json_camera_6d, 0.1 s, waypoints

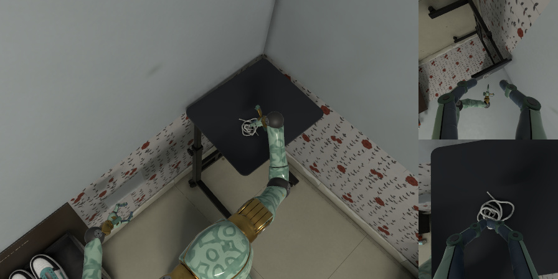R 183 -72 1665, -33 -1 94, 83 -48 29, 0, tips 0 -6 96, 0 2 96. L -301 259 1519, 51 -41 75, -50 -86 -13, 28, tips 0 20 97, 0 -19 97. Camera 2291, 4 -47 -88
{"right": {"position": [0.183, -0.072, 1.665], "rotation": [-0.448, -0.878, -0.167, 0.830, -0.478, 0.287], "gripper": 0.000, "thumb": [0.000, -0.006, 0.096], "index": [0.000, 0.002, 0.096]}, "left": {"position": [-0.301, 0.259, 1.519], "rotation": [-0.699, 0.310, 0.645, -0.499, -0.857, -0.129], "gripper": 0.028, "thumb": [0.000, 0.020, 0.097], "index": [0.000, -0.019, 0.097]}}

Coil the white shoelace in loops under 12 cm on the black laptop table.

{"right": {"position": [0.211, -0.037, 1.646], "rotation": [-0.430, -0.891, -0.148, 0.847, -0.454, 0.276], "gripper": 0.000, "thumb": [0.000, -0.003, 0.094], "index": [0.000, -0.002, 0.094]}, "left": {"position": [-0.302, 0.259, 1.520], "rotation": [-0.698, 0.309, 0.646, -0.500, -0.856, -0.131], "gripper": 0.028, "thumb": [0.000, 0.019, 0.097], "index": [0.000, -0.019, 0.097]}}
